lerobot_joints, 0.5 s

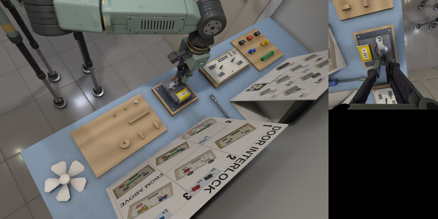R joints -7 115 -99 67 -64 92 161, 690 405 88, 0 0 -100, -100 -1 0, 12. Torso joints 591. Camera 979 96 642, -32 31 -90, 42 89 16
{"j1.pos": -6.9, "j2.pos": 114.9, "j3.pos": -99.1, "j4.pos": 66.6, "j5.pos": -63.8, "j6.pos": 92.1, "j7.pos": 161.4, "grip.pos": 10, "t1.pos": 591.1}

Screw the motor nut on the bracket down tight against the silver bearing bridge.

{"j1.pos": -7.0, "j2.pos": 112.5, "j3.pos": -94.5, "j4.pos": 66.0, "j5.pos": -67.8, "j6.pos": 95.0, "j7.pos": 117.1, "grip.pos": 10, "t1.pos": 591.1}
